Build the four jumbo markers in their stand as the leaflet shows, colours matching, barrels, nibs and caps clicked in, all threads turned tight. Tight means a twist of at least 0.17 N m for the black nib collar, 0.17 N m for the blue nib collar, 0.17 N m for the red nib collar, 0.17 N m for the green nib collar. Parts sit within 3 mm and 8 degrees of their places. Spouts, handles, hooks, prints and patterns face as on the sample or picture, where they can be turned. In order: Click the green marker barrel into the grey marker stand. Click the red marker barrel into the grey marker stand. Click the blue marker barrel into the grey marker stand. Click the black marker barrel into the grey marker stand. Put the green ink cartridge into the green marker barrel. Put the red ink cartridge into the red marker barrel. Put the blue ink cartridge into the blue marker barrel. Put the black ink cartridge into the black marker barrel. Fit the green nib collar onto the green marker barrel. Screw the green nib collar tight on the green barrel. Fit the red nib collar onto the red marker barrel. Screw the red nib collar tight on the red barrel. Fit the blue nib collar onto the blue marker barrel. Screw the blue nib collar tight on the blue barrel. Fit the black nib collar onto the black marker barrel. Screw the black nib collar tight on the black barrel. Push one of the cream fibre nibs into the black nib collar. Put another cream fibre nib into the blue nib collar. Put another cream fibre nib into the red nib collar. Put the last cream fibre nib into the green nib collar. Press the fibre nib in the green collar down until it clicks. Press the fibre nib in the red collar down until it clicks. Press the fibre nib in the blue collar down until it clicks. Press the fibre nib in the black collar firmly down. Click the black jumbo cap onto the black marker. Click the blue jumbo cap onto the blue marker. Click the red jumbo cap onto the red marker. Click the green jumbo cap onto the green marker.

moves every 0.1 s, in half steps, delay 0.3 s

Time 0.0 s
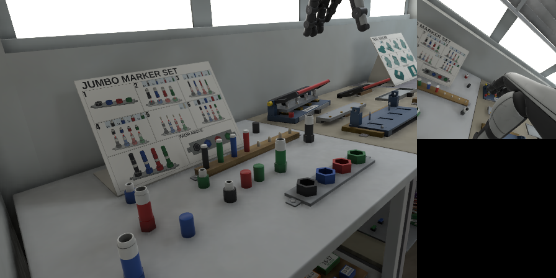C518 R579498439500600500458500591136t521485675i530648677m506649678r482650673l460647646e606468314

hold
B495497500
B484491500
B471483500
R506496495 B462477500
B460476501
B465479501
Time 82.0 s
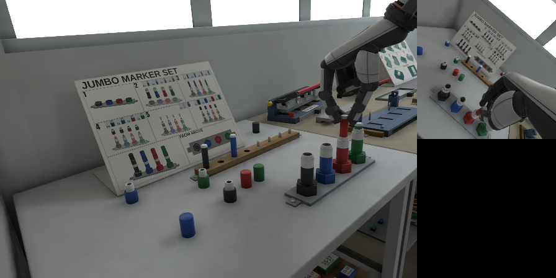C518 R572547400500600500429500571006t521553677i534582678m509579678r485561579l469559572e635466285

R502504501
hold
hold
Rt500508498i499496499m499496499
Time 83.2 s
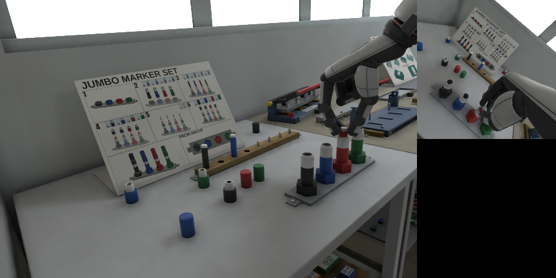C518 R572551400500600501429499571011t521551677i534584678m509582678r485561579l469559572e634466285

Ri500499500r501495506l501499504
Ri500499500r500496506l501497505
Rt500499500r500499507l501498504
Rl501498504
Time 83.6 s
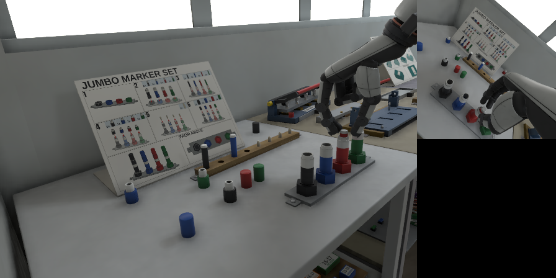C518 R572551400500600501429499571023t521545677i534590678m509589678r486560586l469557578e634466285

Rl501500503
Rr500500501
R500496500t500498500i500502500m500502499
R500486500t500496500i500504500m500504499
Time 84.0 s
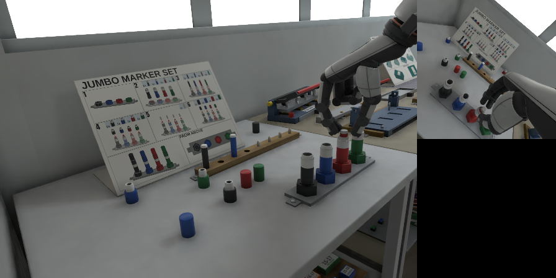C518 R572551400500600501429499571023t521544677i534589678m509589678r486557593l470555584e634466285

R499476502m500503500
R484464508
R465460516
R436474532
R409492544
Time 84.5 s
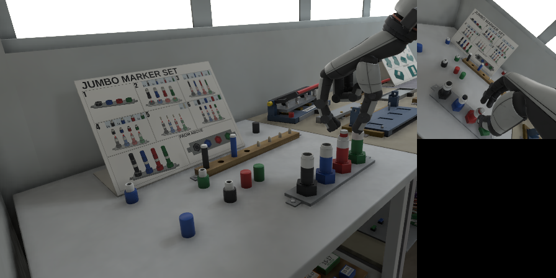C518 R571547400500600501429499571030t521541677i534592678m509592678r486557594l470555584e635466286

R397504550
R394508550
R394512550
R395512549
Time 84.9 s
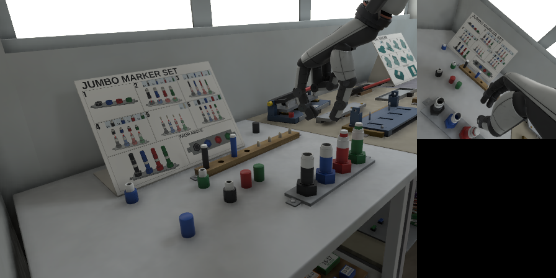C518 R558543407500600500429500571031t521540677i534592678m509592678r486557594l470555584e632464296

R398514548
R401516548
R411518541
R426516535
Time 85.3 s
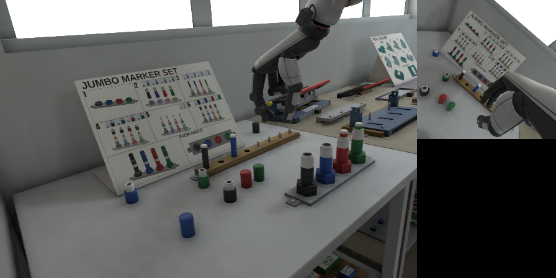C518 R532545419501600500429501571031t521540677i534592678m509592678r486557594l470555584e617464320

R453516522
R476512512
R492506504
hold
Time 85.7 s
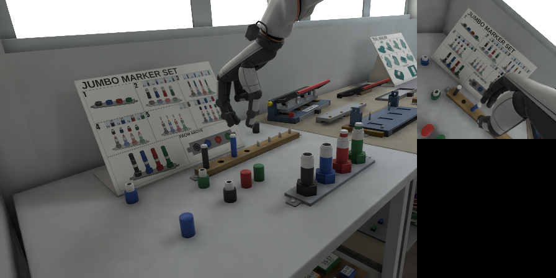C518 R515549427501600500429501571031t521540677i534593678m509592678r486557594l470555584e608468330

hold
hold
hold
hold
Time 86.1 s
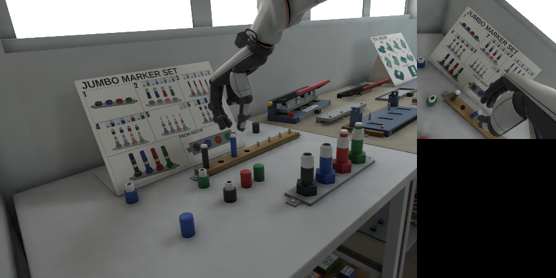C518 R511551429500600500429500571031t521540677i534593678m509592678r486557594l470555584e605469332

hold
R504496498
hold
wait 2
R503504500
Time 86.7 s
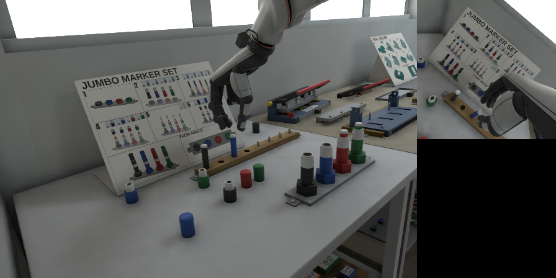C518 R512551429500600501429499571031t521540677i534593678m509592678r486557594l470555584e606469332

R503514500
R501526498
R501530498
R501526498
R503518500
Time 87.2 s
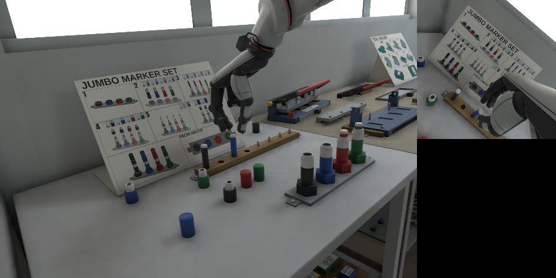C518 R512554429500600501429499571031t521540677i534593678m509592678r486557594l470555584e605469332

R503508500
hold
hold
Rt500504500i500498500m500497500
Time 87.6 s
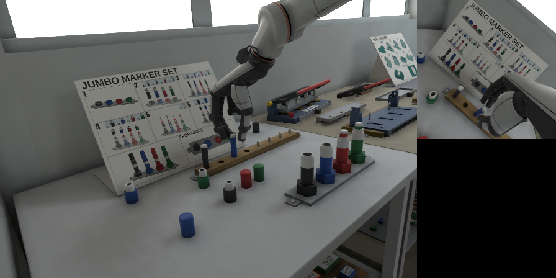C518 R512559429500600501429499571031t521540677i534593678m509592678r486557594l470555584e604469333

Rt500506500i500495500m500495500
Rt500506500m500495500
Rt500505500i500495500m500495500
Rt500505500i500495500m500495500
Rt500505500i500495500m500495500
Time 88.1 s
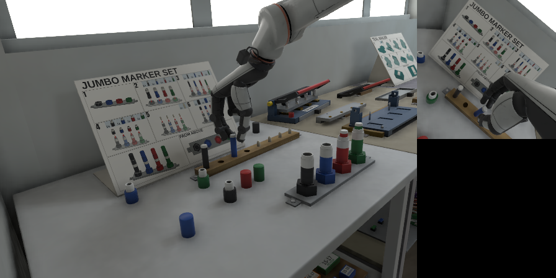C518 R512558429500600501429499571022t521545677i534589678m509589678r486557594l470555584e604469333

Rt500505500i500495500m500495500
Rt500505500i500495500m500494500
Rt500500499i500495500m500499500
Rt500504498i499499499m500498498
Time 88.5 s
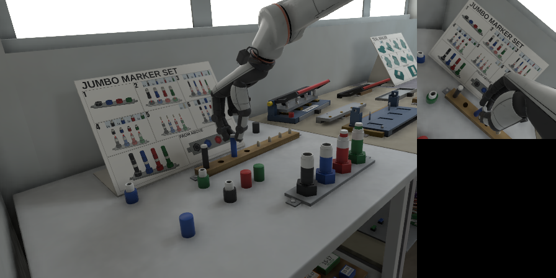C518 R512558429500600501429499571010t521551677i534583678m509582678r486557594l470555584e604469333

Rt501510497i499498499m500497498r500500497l500501498
Rt501511497m500496498r500500496l501500496
Ri499496499r500500496l501501496
Ri499495498r500500496l501501496
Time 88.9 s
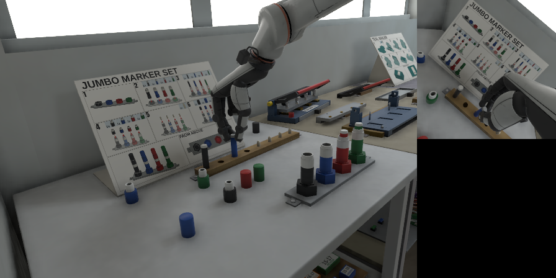C518 R512558429500600501429499571007t521551676i534580678m509580678r486557594l470555584e604469333

Rr500500496l501501496
Rr500501496
Rr500501496l500501497
hold
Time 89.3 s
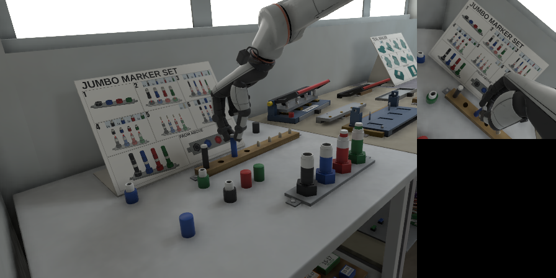C518 R512558429500600501429499571006t522553676i534581678m509580678r486557587l470557578e604469333

R502490497r499501496l500501497
R502480497
R504468498r500501497l500501498
R505460496
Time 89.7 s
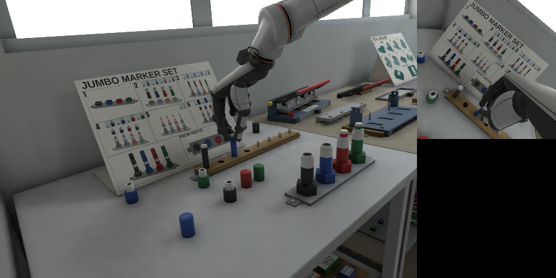C518 R512558429500600501429499571006t522553676i534581678m509580678r486558584l470558575e604469333

R516446489r500502499l500501499
R530438477
R552436461r499502499
R567438448t501510497i499495498m499495498
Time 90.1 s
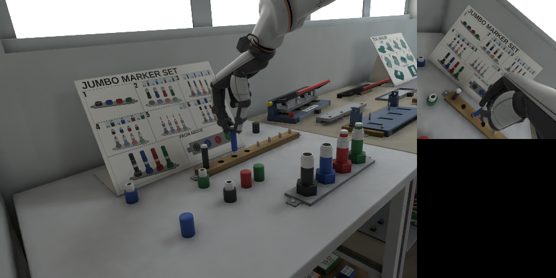C518 R513550428500600501429499571006t522553676i534581678m509580678r486559580l469559573e607468331

R580446437t501508497
R586458432t501510497
R590464430t501511497i498494498m500495498
R590468430t501512497
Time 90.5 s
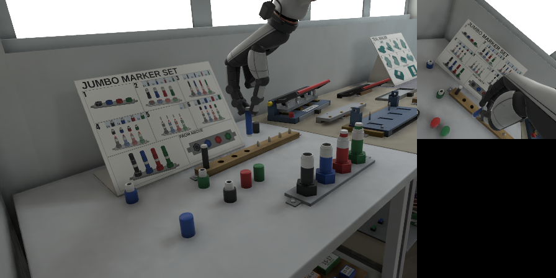C518 R526537417499600502429498571005t522553676i534581678m509580678r486561580l469560572e619463317

R585474434
R580478437
R565484447
R553490460
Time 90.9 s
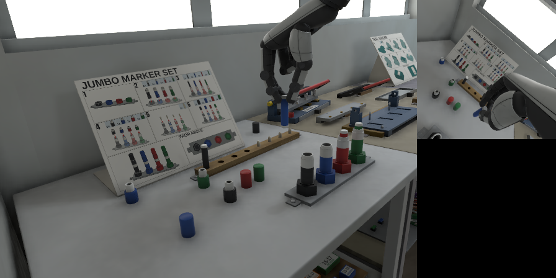C518 R545530402498600502430497571005t522554676i533581678m509580678r486561580l469560572e634464297

R535500474
R518504486
R509506494
Rt500507498i499495499m500496499
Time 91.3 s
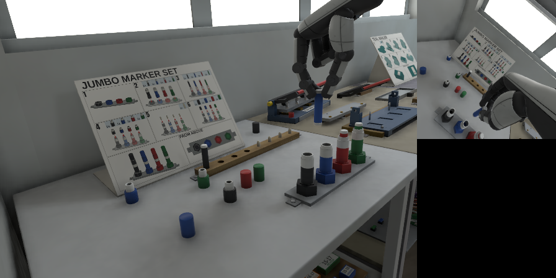C518 R557528393499600502429498571005t522554676i533581678m509580678r486561580l469560572e640467285

hold
R500498500498500499500m500496498
hold
hold
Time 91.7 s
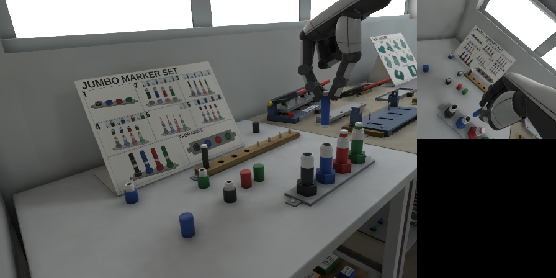C518 R558528392500600501429499571006t521553677i533581678m509580678r486561580l469560572e641467285

hold
hold
R502500501
R500502503
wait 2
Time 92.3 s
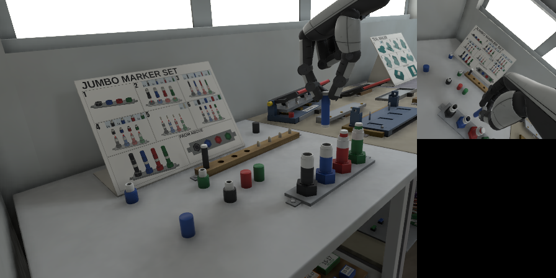C518 R558528392500600500429500571006t521553677i533581678m509580678r486561580l469560572e640467285

R501498498
hold
R501506498
R502520494
R503532490499500502500
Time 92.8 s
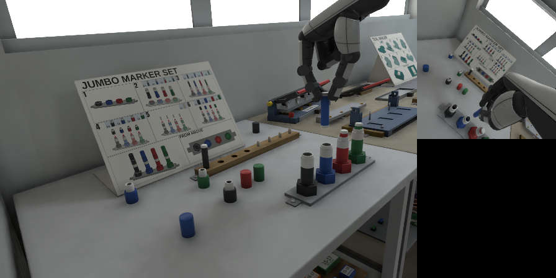C518 R558529392500600500429500571006t521553677i533581678m509580678r486561580l469560572e640467285

R504540488498500503500
R504538491
R504528495
R501514498
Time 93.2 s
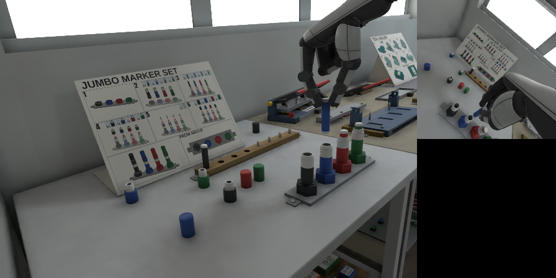C518 R558534391499600500429500571006t521553677i533581678m509580678r486561580l469560572e641467284

R502506501
hold
hold
hold
